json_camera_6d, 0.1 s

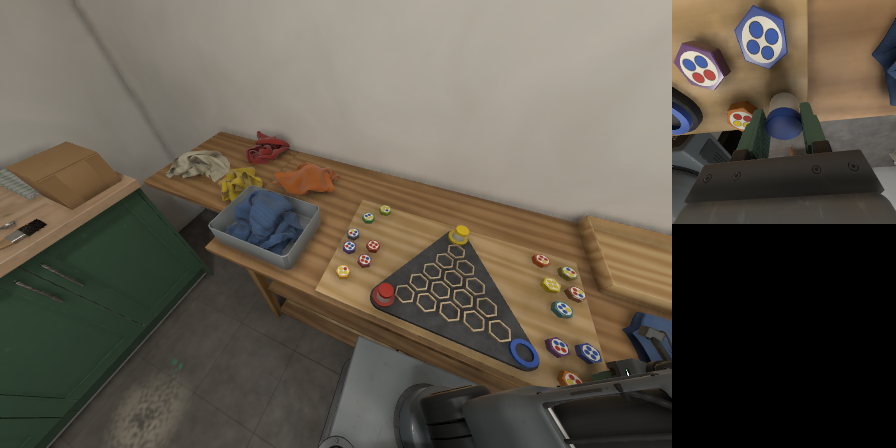R 584 347 468, -1 65 76, 93 27 -23, 39. Base. Camera 635, 0 -65 -76
{"arm": {"position": [0.584, 0.347, 0.468], "rotation": [0.358, -0.706, 0.610, 0.934, 0.275, -0.230], "gripper": 0.039}, "base": [0.000, 0.000, 0.000]}

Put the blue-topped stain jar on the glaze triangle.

{"arm": {"position": [0.583, 0.335, 0.456], "rotation": [0.358, -0.707, 0.610, 0.934, 0.274, -0.230], "gripper": 0.031}, "base": [0.000, 0.000, 0.000]}
